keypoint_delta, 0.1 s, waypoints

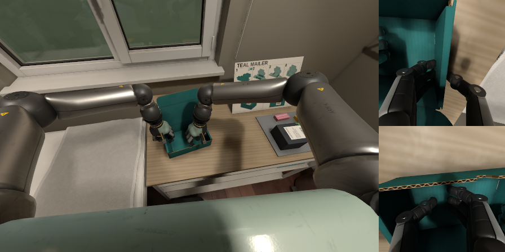R 30 649 360, -11 99 -3, -93 -12 -34, 19, tips 0 -19 143, 23 19 146, 0 18 147, -23 18 147. L -131 630 355, 10 99 3, -94 10 -33, 17, tips 0 15 143, 23 -19 147, 0 -19 147, -23 -19 146. Base. Head -5 55. Camera 670, 0 82 57, 100 0 0

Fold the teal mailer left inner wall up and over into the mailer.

R503513499504501499487497493t500491503i500500500m500500500r500500500 L499498501514498505486501495t500485493i500512496m500511496r500511496 B500500500 E500500
